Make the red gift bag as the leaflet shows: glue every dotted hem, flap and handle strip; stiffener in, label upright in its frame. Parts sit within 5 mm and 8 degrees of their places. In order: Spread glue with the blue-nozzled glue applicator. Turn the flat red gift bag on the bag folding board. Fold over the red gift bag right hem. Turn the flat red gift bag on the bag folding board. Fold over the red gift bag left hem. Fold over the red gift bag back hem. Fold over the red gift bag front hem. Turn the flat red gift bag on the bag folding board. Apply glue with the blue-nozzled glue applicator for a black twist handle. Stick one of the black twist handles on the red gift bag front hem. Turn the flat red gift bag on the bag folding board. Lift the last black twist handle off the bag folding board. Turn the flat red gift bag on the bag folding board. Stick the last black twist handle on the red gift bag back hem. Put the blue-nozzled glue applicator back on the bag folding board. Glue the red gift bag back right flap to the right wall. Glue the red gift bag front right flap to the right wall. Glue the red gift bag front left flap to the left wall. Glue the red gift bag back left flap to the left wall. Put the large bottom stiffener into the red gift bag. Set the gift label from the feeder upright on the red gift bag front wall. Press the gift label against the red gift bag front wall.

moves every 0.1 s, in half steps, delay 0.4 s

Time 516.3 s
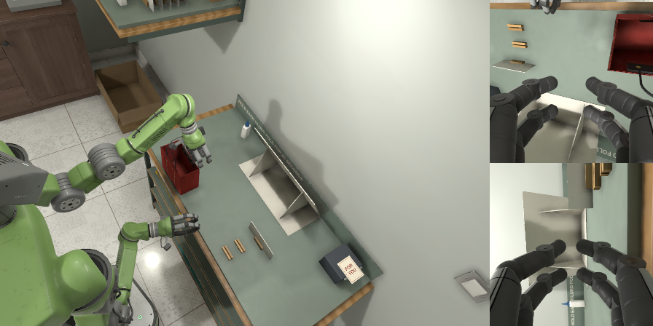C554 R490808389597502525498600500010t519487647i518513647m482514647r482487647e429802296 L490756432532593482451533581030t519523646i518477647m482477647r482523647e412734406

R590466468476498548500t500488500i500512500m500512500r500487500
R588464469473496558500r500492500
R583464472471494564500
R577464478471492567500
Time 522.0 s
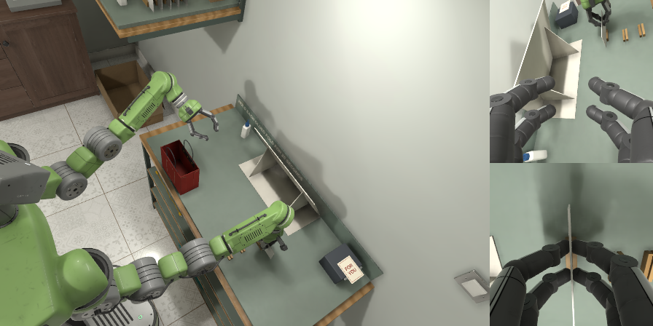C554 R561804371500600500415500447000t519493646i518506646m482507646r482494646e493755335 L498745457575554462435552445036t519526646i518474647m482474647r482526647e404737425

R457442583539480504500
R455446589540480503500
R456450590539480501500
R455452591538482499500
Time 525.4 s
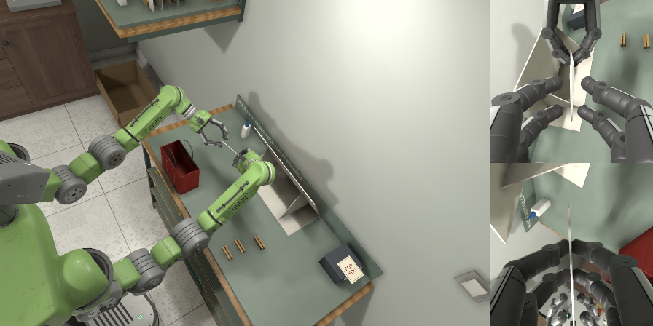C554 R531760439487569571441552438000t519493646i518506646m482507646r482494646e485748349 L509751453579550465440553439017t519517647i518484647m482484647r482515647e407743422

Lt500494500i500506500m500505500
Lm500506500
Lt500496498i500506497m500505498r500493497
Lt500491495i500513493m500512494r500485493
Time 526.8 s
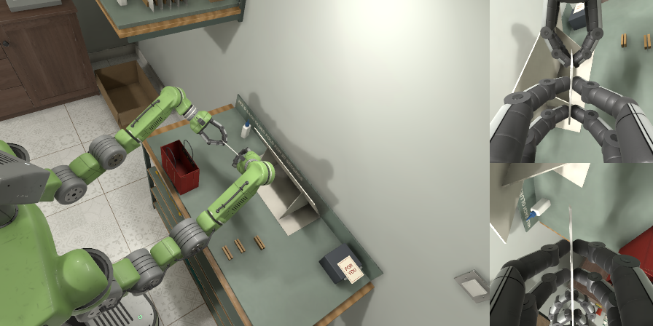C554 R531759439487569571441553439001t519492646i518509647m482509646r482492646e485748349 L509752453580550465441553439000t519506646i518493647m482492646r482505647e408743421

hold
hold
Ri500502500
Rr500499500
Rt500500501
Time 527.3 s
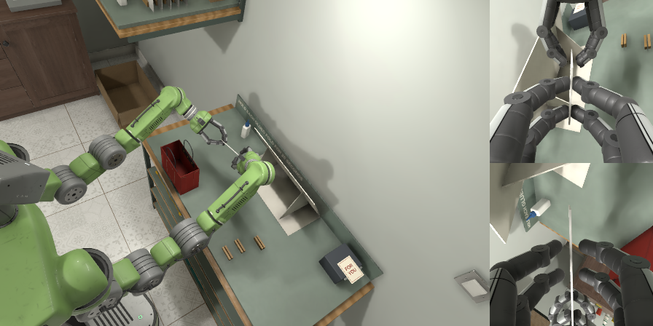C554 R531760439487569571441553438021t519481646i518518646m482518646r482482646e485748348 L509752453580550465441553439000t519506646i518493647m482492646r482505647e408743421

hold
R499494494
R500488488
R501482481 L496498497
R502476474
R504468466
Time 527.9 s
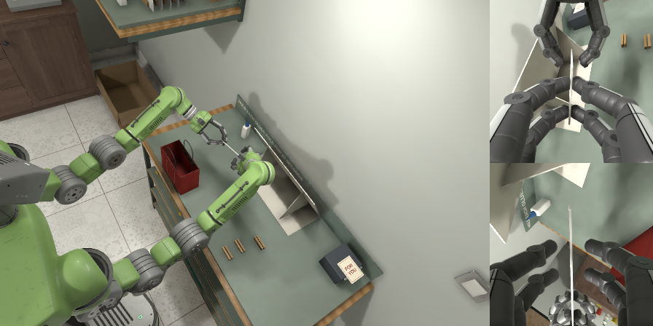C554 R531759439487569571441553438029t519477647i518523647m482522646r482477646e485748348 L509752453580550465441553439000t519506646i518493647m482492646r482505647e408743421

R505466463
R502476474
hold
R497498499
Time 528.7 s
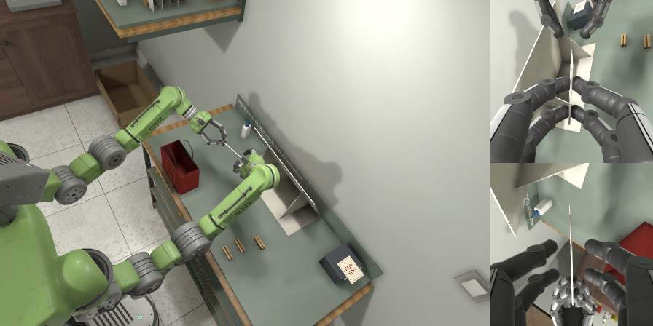C554 R533752431487569571441553439029t519477647i518523647m482522646r482477646e487746345 L509752453580550465441553439000t519506646i518493647m482492646r482505647e408743421

B500491507
B501482514
B502472521
L505498493500500500500 B503463528
B503455534
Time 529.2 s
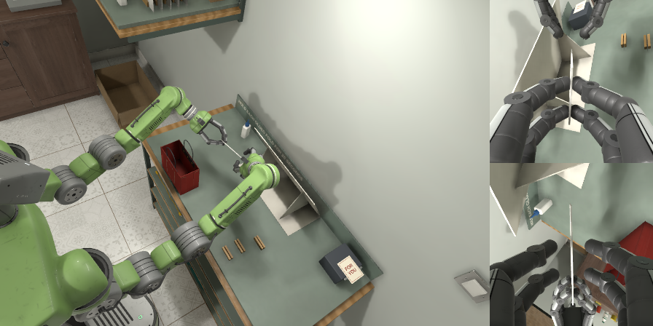C554 R532752431487569571441553438029t519477647i518523647m482522646r482477646e487746345 L509752453580550465441553439000t519506646i518493647m482492646r482505647e408743421

B504449540
B505444544
B506440547
B506438548
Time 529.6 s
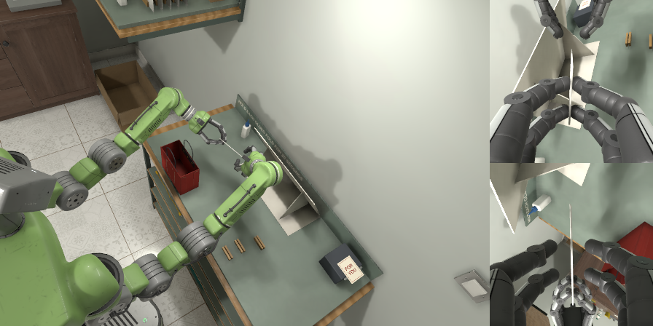C554 R533751433483569570445553435029t519477647i518523647m482522646r482477646e494746344 L509752454582549470445553436000t519506646i518493647m482492646r482505647e410743415

B506437549
B505438548
B505440547
B505444543
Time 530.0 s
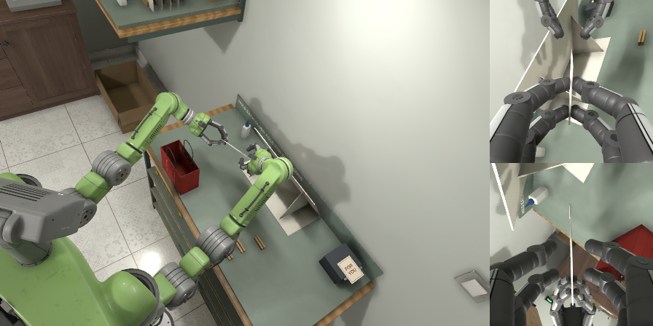C554 R537751436474569568454553429029t519477647i518523647m482522646r482477646e508746343 L510751454585549481453553429000t519506646i518493647m482492646r482505647e416743404

B505449540
B504456535
B503464528
B502472521
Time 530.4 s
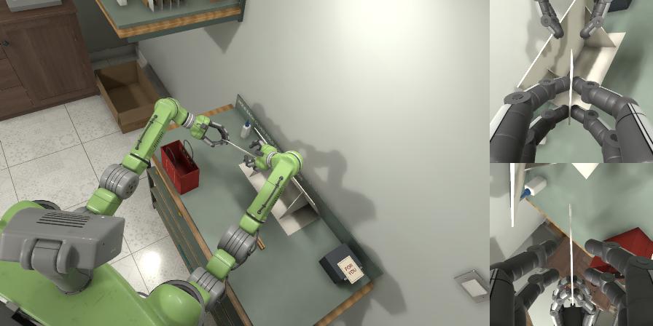C554 R540752441464569563465553423029t519477647i518523647m482522646r482477646e525746345 L511752454587550493464553423000t519506646i518493647m482492646r482505647e425743391

B501481515
B500491507
hold
hold
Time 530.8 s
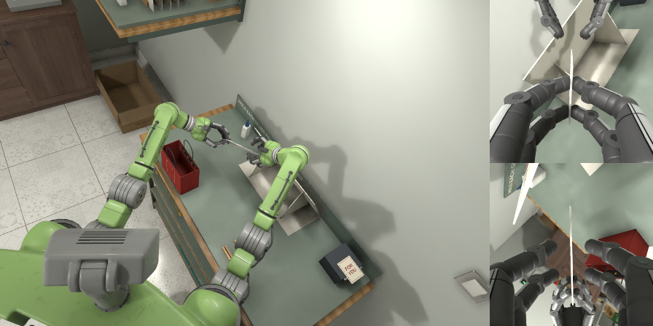C554 R542752445458569559473552419029t519477647i518523647m482522646r482477646e537746347 L512752455587550502472553420000t519506646i518493647m482492646r482505647e433743383

hold
hold
hold
hold
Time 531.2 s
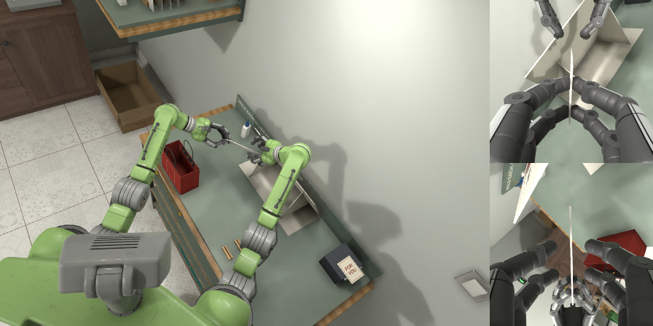C554 R543752445456569558475553419029t519477647i518523647m482522646r482477646e540746348 L512752455587550505474553419000t519506646i518493647m482492646r482505647e435743381

hold
hold
hold
R525484475497514502500t500496500i500503500m500504500r500497500
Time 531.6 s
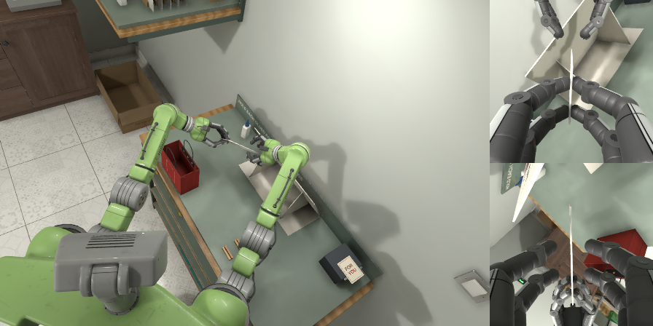C554 R542752446456569558475553419029t519477647i518523647m482522646r482477646e540746348 L511752455587549505474553419000t519506646i518493647m482492646r482505647e435743381

R553470452493528504500t500491500i500509500m500509500r500491500
R571460438493540508500t500486500i500514500m500514500r500486500
R576460435491550512500t500486500i500515500m500515500r500485500
R578464434488558516500
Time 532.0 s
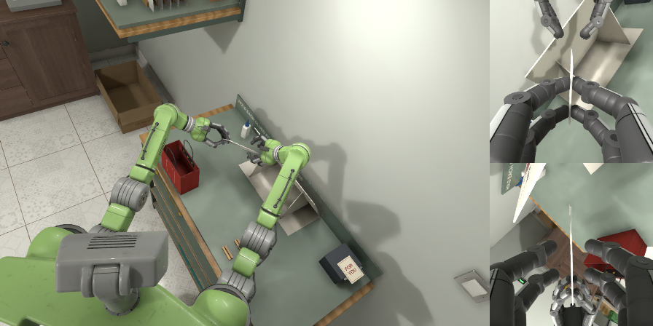C554 R542752445456569558475553419029t519477647i518523647m482522646r482477646e540746348 L511752455587549505474553419000t519506646i518493647m482492646r482505647e435743381

R575468433490566519500
R571472438492570523500
R564476442493572529500
R558482447495570532500
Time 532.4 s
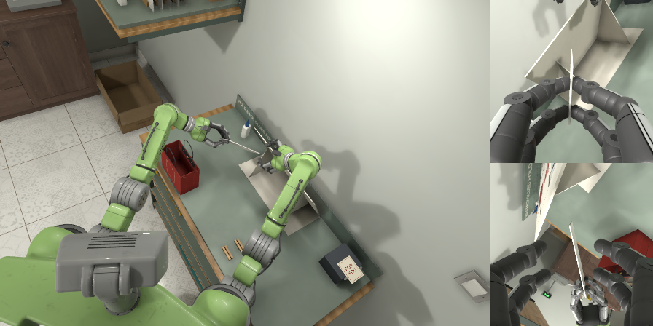C554 R556745434470570565450546427056t519464647i518535647m482535647r482465647e543747341 L511752455587549505474553419000t519506646i518493647m482492646r482505647e435743381

R555488451498570533500
R548490455501568534500
R543492458502568537500
R539494460505568538500 Li500521489r500481490
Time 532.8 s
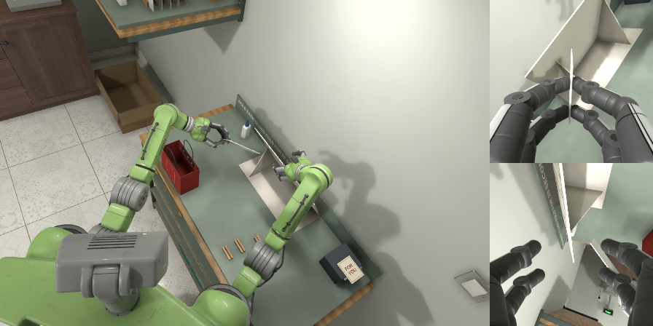C554 R572739421491571570414530459065t519460647i518540647m482541646r482460646e544748332 L511752455587549505474553419000t519506646i518493647m482492646r482505647e435743381

R540496462506566540500
R537498464507564542500
R533500465510564543500
R533504465510564543500
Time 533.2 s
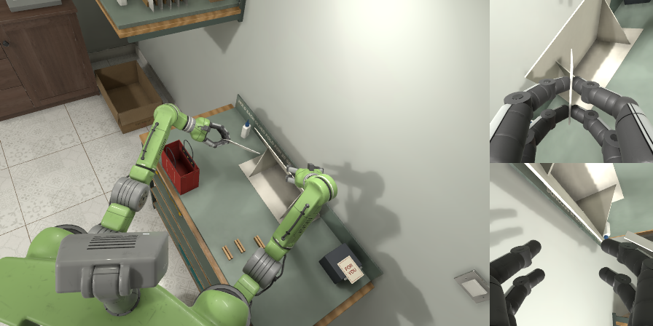C554 R584737412509571570400505508065t519459647i518540647m482541646r482459646e544748326 L511752455587549505474553419000t519506646i518493647m482492646r482505647e435743381

R532504466511562544500
R533504468511562544500
R533506468511562544500e508490493
R530506467511562544500e513494499
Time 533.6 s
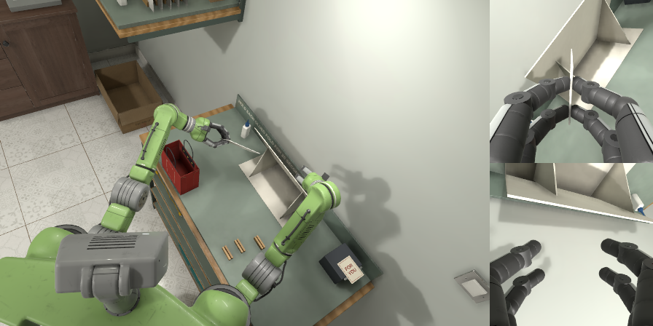C554 R593737404521571567419474553065t519459647i518541647m482541646r482459646e543747322 L511752455587549505474553419000t519506646i518493647m482492646r482505647e435743381

R530510467512562546500e515496498
R531512469512562546500e514490497 Le501500502
R530512467509562545500e515486498 Le502502503
R528512468509562545500
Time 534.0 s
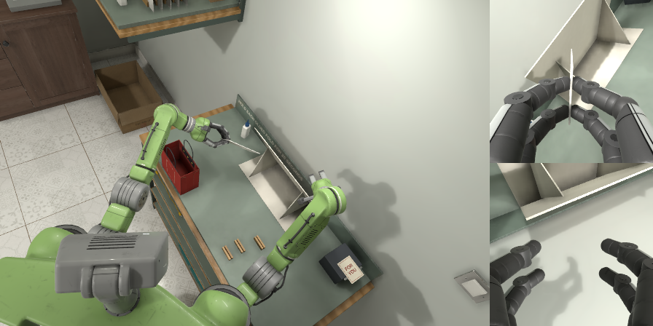C554 R600738397527574562464448578065t519459647i518541647m482541646r482459646e544745319 L511752455587549505474553419000t519506646i518493647m482492646r482505647e435743381

R528514468508562544500
R530516467506564544500
R532518466505564543500e522482502
R532522466503564542500
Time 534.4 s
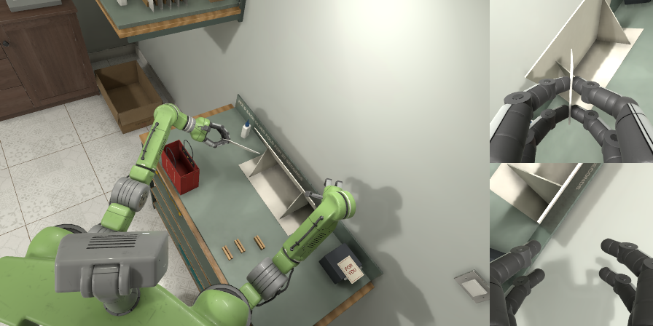C554 R607741390528579555520439577065t519459647i518541647m482541646r482459646e547743317 L511752455587549505474553419000t519506646i518493647m482492646r482505647e435743381

R532524464503566542500
R533524461500566541500
R533528461499566539500e529480502
R535532460495568537500e535488506 Le502500503
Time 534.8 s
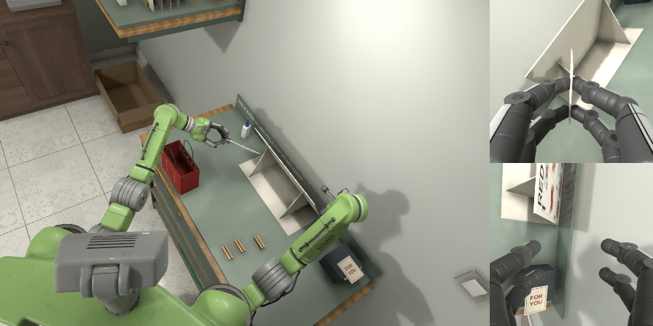C554 R614745383525585547570451552065t519459647i518541647m482541646r482459646e550738316 L511752455587549505474553419000t519506646i518493647m482492646r482505647e435743381

R538536458493568536500e542496509
R541542454492568534500e544498505
R545550450488570532500e545496503 Le501500502
R549556443484570529500e547498502
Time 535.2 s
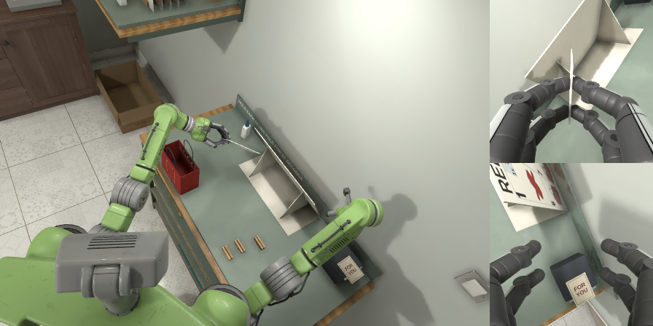C554 R622751375517591537597478509065t519459647i518541647m482541646r482459646e555732315 L511752455587549505474553419000t519506646i518493647m482492646r482505647e435743381

R551562440484566525500e551506501
R547562444485556518500e546512500
R541558450484544513500e540508498
R537552455487536510500
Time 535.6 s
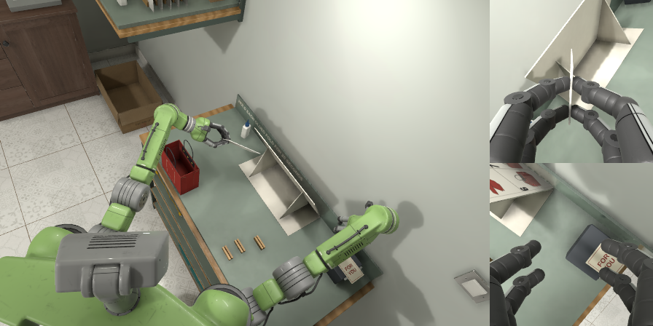C554 R631761365508597524592503460065t519459647i518541647m482541646r482459646e564731315 L511751455587549505474553419000t519506646i518493647m482492646r482505647e435744381

R531544460490530506500
R516526475495518503500
R504506491
hold
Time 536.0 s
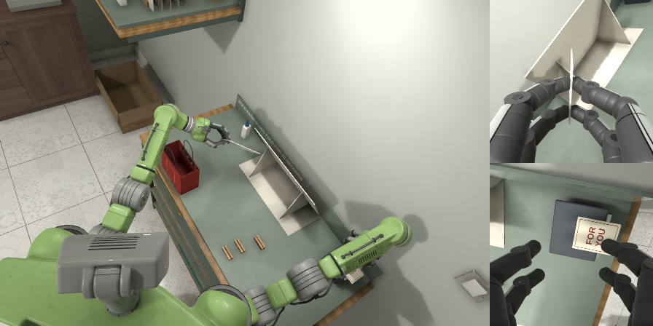C554 R641775353498599510566509425065t519459647i518541647m482541646r482459646e574732314 L512752455587550505474553419000t519506646i518493647m482492646r482505647e435745381

hold
hold
hold
R496498500
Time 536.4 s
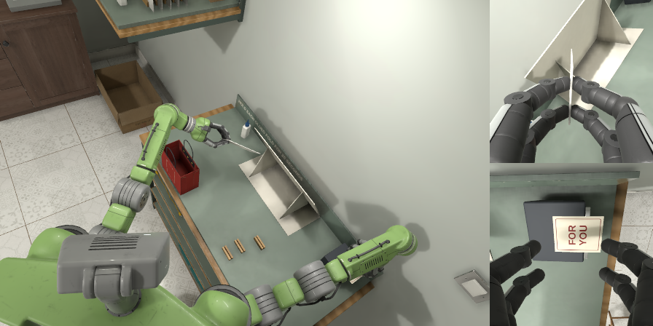C554 R646782348496600506554507416065t519459647i518541647m482541646r482459646e578732313 L512752455587549505474553419000t519506646i518493647m482492646r482505647e435744381

hold
hold
R495496498
hold
hold
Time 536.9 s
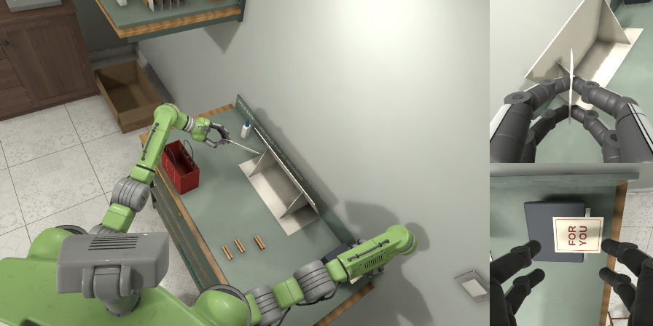C554 R646781348496600506554507416065t519459647i518541647m482541646r482459646e578732313 L511752455587549505474553419000t519506646i518493647m482492646r482505647e435744381

Rt500489499i500494500m500495500r500493500
Rt500493500i500497501m500497501
Rt500489499i500497501m500497501r500493500
Rt500489498i500497501m500497501r500493499
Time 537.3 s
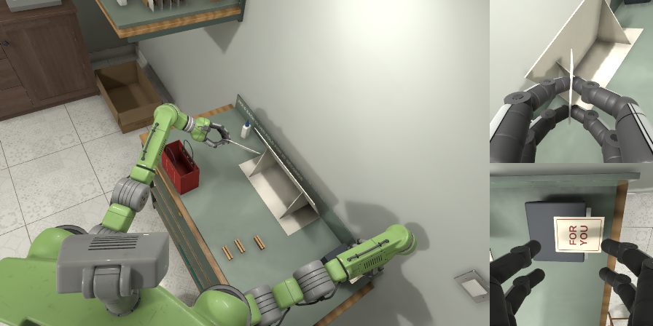C554 R646781348496600506554507416065t519459647i518541647m482541646r482459646e578732313 L511752455587549505474553419000t519506646i518493647m482492646r482505647e435744381

Rt500489498i500497501m500497501r500493499
Rt500489498i500497501m500497501r500493499
Rt500490498i500497501m500497501r500493499
Rt500492498i500496501m500497501r500493499
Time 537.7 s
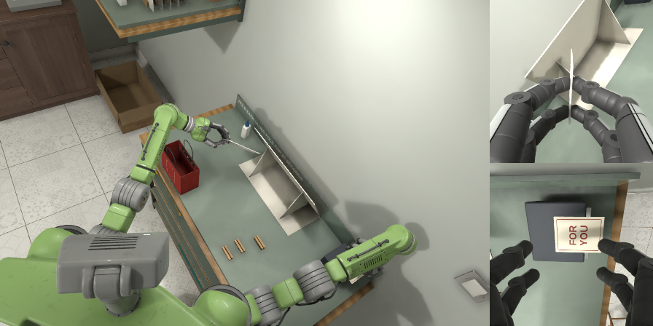C554 R646781348496600506554507416073t519449646i518537648m482538647r482452647e578732313 L511752455587549505474553419000t519506646i518493647m482492646r482505647e435744381

Rt500494499i500496501m500497501r500493499
Rt500495499i500495500m500496500r500493498
Ri500495500m500495500r500493498
Rt500496499i500494499m500495500r500493498
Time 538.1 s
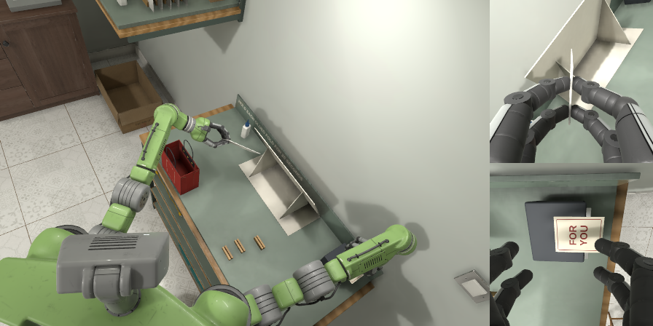C554 R646781348496600506554507416083t519434644i518533649m482534648r482444645e578732313 L511752455587549505474553419000t519506646i518493647m482492646r482505647e435744381

R498500497i500495500m500495500r500493498
R500506491t500497500i500495500m500495500r500493498
R504512486t500498500i500495500m500495500r500493498
R506514483t500497500i500495500m500495500r500494499
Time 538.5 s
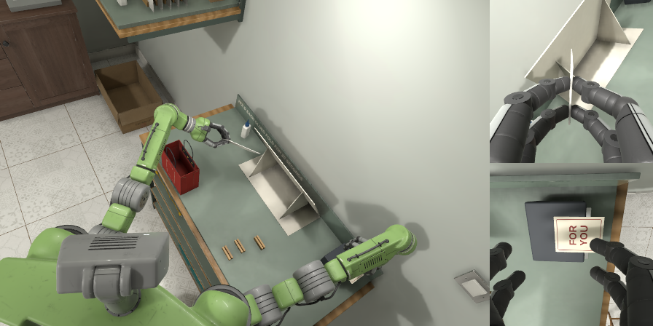C554 R646781348496600506554507416083t519429642i518528649m482529649r482436643e578732313 L511752455587549505474553419000t519506646i518493647m482492646r482505647e435744381

R508514482t500497500i500495500m500495500r500495499
R505516481t500497499i500495499m500495499r500496499
R505516481500502500500t500496499i500494499m500495499r500496499
R506516483t500496499i500494499m500495499r500496499
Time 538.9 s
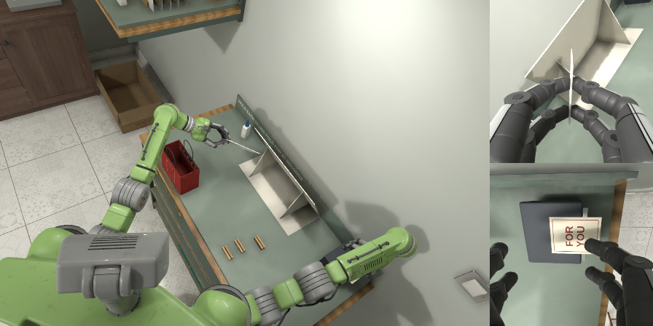C554 R647783346496600506554507416081t519425642i518522649m482523649r482427641e578733313 L511752455587549505474553419000t519506646i518493647m482492646r482505647e435744381

R508514482i500495499m500495499r500497499
R506516483t500496499i500495499m500495500r500497499
R506516483t500496498i500495499m500495499r500497499
R506516483499502498500t500496498m500495499
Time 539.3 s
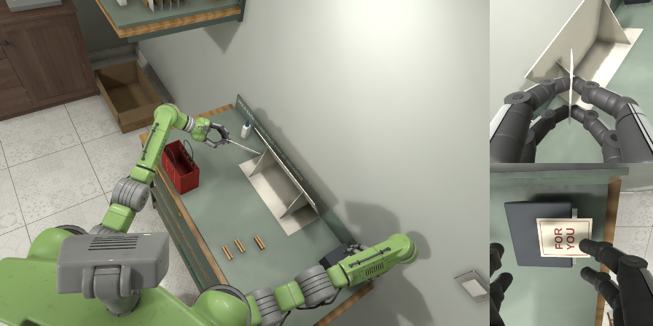C554 R649787342496600506554507416080t519420641i518515648m482518648r482422640e580735311 L511752455587549505474553419000t519506646i518493647m482492646r482505647e435744381

R506514483t500496498m500495499r500498499e503508498 Le502484499
R505514481r500498500e508510493
R505518481t500497499r500498500e507512492
R501532490t500497499r500498500
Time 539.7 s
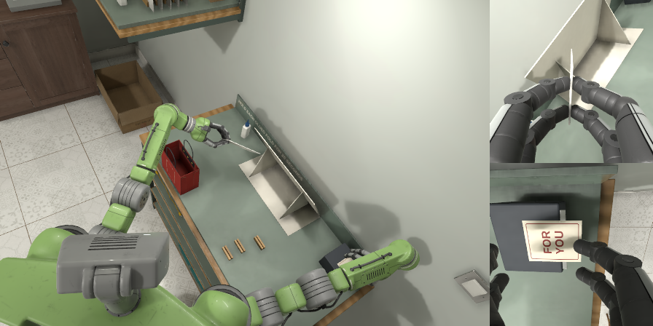C554 R651791339496600506554507416078t519415639i518509647m482512647r482418639e581737309 L511752455587549505474553419000t519506646i518493647m482492646r482505647e435744381

R499538498t500497499r500497499
R496542500t500496498r500497499
R494538501t500496498r500497499
R492528502t500496497r500497499
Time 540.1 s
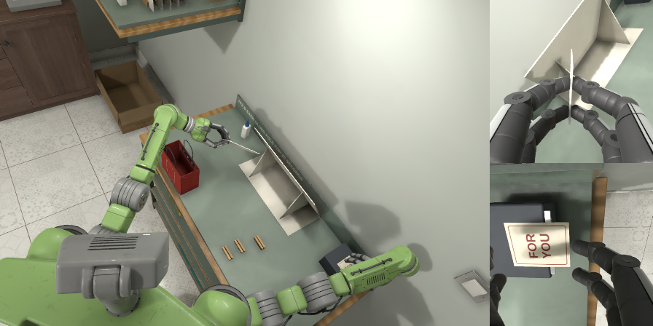C554 R653796336496600506553507415081t519411638i518508647m482508647r482416639e582739308 L511752455587549505474553419000t519506646i518493647m482492646r482505647e435743381

R493518504t500495497r500497499
R492508507t500496497r500497498
R490502510t500496497r500496498
R488498511t500495496r500496498
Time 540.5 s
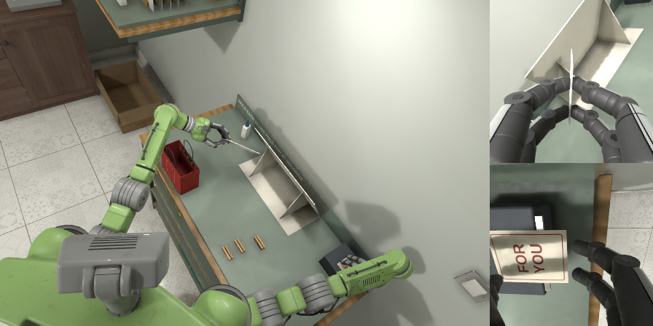C554 R653805336496600506553507415086t519406635i518508647m482508647r482412638e582744308 L511752455587549505474553419000t519506646i518493647m482492646r482505647e435743381

R490498510t500497497
R492494507t500497497r500497498
R494492501t500497498
R496488497t500500501r500498499
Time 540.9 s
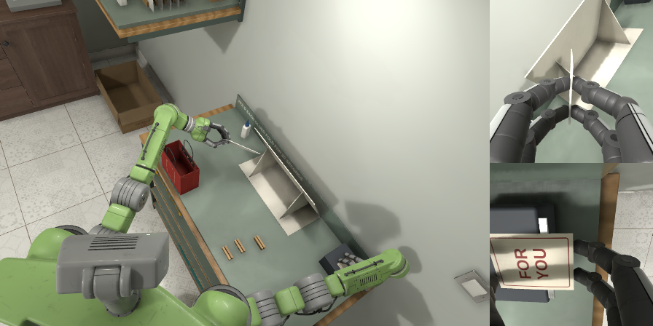C554 R652807338496600506553507416092t519400631i518508647m482508647r482407635e581745308 L511752455587549505474553419000t519506646i518493647m482492646r482505647e435743381

R496486497t500499499r500498499
R496482497
R496482500r500498499
R496488500r500498498
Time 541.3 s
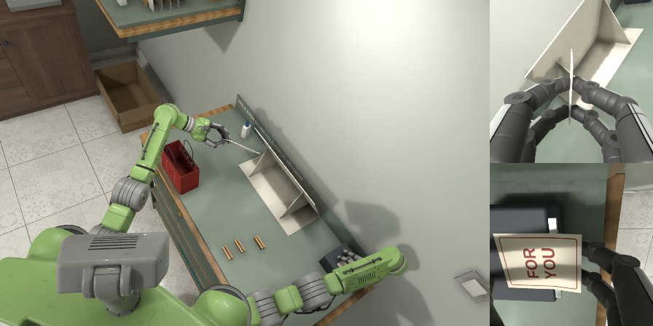C554 R651806339496600506553507415097t519395627i518508647m482508647r482404633e580746309 L511752455587549505474553419000t519506646i518493647m482492646r482505647e435743381

Rr500497498
hold
hold
R496490500t500536520i500496500m500496500r500505502
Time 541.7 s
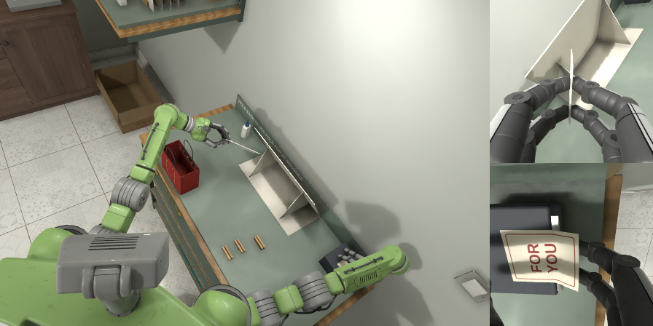C554 R651803340497600506553507416097t519395627i518508647m482508647r482401632e580744309 L511752455587549505474553419000t519506646i518493647m482492646r482505647e435743381

R494484501r500505502e502500503 Le502496503
R493484504
R492486507t500514503r500505502
R490486508t500513501r500505504
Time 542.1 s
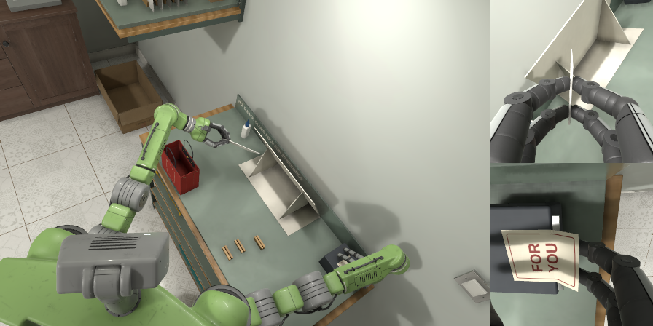C554 R651803340496600506553507415096t519396628i518508647m482508647r482399630e580744309 L511752455587549505474553419000t519506646i518493647m482492646r482505647e435743381

R489488509t500514500r500505504 Li500521488r500482491
R489490509t500513500r500505504
R490492508t500511500r500503502
R493496504t500509500r500507505
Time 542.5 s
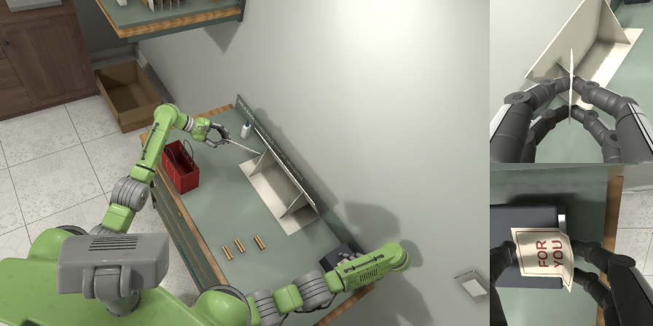C554 R650800341497600506553507415054t519434647i518504647m482504647r482407634e580744310 L511752455587549505474553419000t519506646i518493647m482492646r482505647e435743381

Rt500507500r500507505
Rt500505500r500507505
Rt500504500r500508504
Rt500505500r500508504
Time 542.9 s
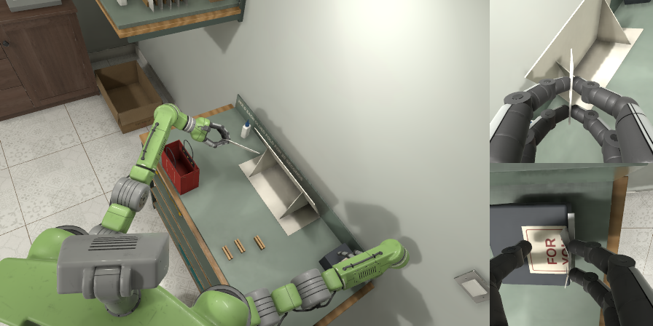C554 R649799343497600506553507415038t519451647i518504647m482504647r482411638e579743311 L511752455587549505474553419000t519506646i518493646m482492646r482505647e435743381

Rt500505500r500507504
Rt500505500r500505502
Rt500505500r500505501
Rt500505500r500506500
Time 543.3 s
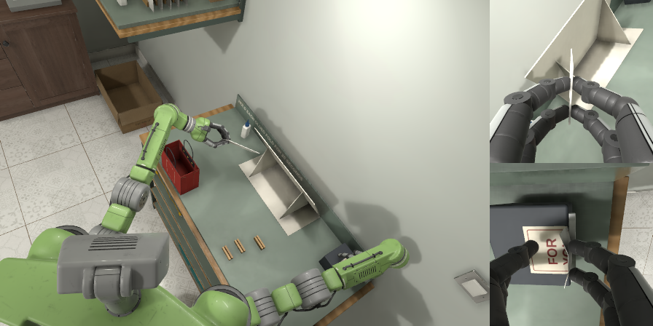C554 R649799343496600506553507415031t519457647i518504647m482504647r482421644e579743311 L511752455587549505474553419000t519506646i518493646m482492646r482505647e435743381

Rt500505500r500505500
Rt500506500r500505500
Rt500506500r500505500
Rt500506500r500505500
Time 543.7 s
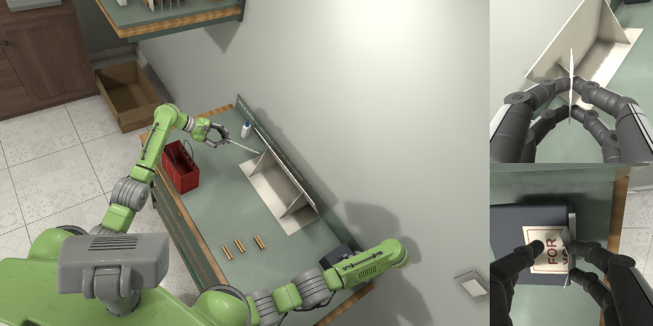C554 R649799343496600506553507415024t519464647i518504647m482504647r482428647e579743311 L511752455587549505474553419000t519506646i518493646m482492646r482505647e435743381

Rt500506500r500504500
Rt500506500r500504500
Rt500506500r500504500
Rt500506500r500504500
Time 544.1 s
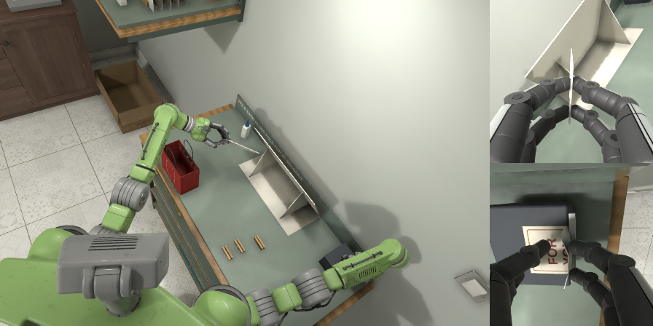C554 R649799343496600506553507415017t519471647i518504647m482504647r482435647e579743311 L511752455587549505474553419000t519506646i518493646m482492646r482505647e435743381

Rt500506500r500505500
Rt500506500r500505500
Rt500506500r500505500
Rt500506500r500505500
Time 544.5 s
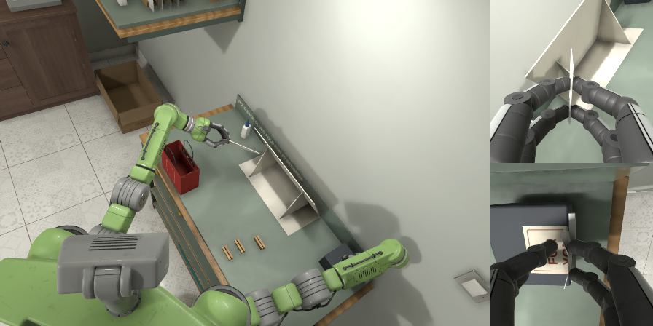C554 R649799343496600506553507415010t519479647i518504647m482504647r482440647e579743311 L511752455587549505474553419000t519506646i518493646m482492646r482505647e435743381

Rt500506500r500505500
Rt500506500r500505500
Rt500502500r500505500
Rt500500499r500505500
